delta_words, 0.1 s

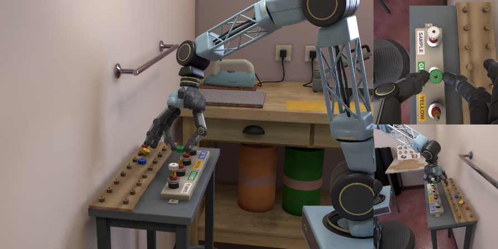R -17 501 1474, -14 90 -42, -96 -2 27, 22, tips 0 -24 175, 30 94 176, 0 22 178, -30 94 176. Camera 607, 0 28 96, 100 0 0

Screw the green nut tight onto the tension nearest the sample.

R down 5 near 1 close 15t500509497i500501500m500486495r500500500
